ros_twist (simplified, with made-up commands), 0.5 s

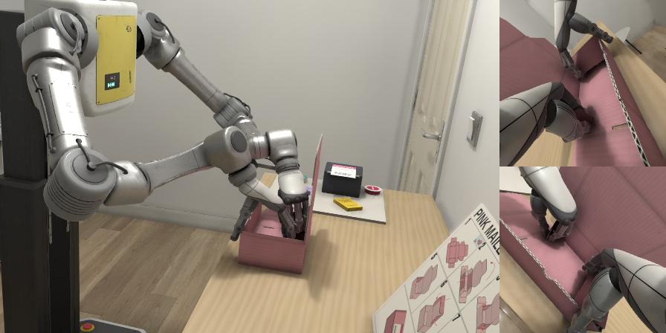R 573 -173 50, -4 -10 -99, 97 24 -7, 104, tips 9 -10 133, 25 112 135, 7 113 135, -11 115 131. L 629 -15 20, 22 -1 -98, -37 92 -10, 0, tips 18 -45 133, 24 -59 136, 7 -58 135, -11 -57 131. Base. Camera 753 -1254 559, -19 94 -30, 97 23 9

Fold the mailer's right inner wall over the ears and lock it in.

right_twist: {linear: {x: -0.015, y: -0.037, z: -0.001}, angular: {x: -0.01, y: 0.00, z: 0.52}}
right_gripper: {position: 0.104}
right_thumb: {thumb_x: 0.000, thumb_y: 0.000, thumb_z: 0.000}
right_index: {index_x: 0.000, index_y: 0.000, index_z: 0.000}
right_middle: {middle_x: 0.000, middle_y: 0.000, middle_z: 0.000}
right_ring: {ring_x: 0.000, ring_y: -0.002, ring_z: 0.001}
left_twist: {linear: {x: 0.000, y: 0.000, z: 0.000}, angular: {x: 0.00, y: 0.00, z: 0.00}}
left_gripper: {position: 0.000}
left_thumb: {thumb_x: 0.000, thumb_y: 0.000, thumb_z: 0.000}
left_index: {index_x: 0.000, index_y: 0.000, index_z: 0.000}
left_middle: {middle_x: 0.000, middle_y: 0.000, middle_z: 0.000}
left_ring: {ring_x: 0.000, ring_y: 0.000, ring_z: 0.000}
cmd_vel: {linear: {x: 0.000, y: 0.000}, angular: {z: 0.000}}
